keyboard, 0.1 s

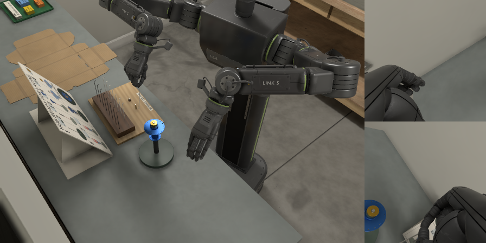R -140 840 886, 0 100 0, -49 0 -87, 0, tips 14 33 90, 16 43 92, 6 38 53, -9 36 47, -19 35 43. L 55 808 611, 0 100 0, 59 0 80, 81, tips 13 10 103, 18 -89 104, 3 -90 105, -11 -90 102, -24 -88 86. Base. Camera 1155, 0 76 65, 100 0 0

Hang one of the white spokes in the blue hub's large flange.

R> d6 r3 s4 e4
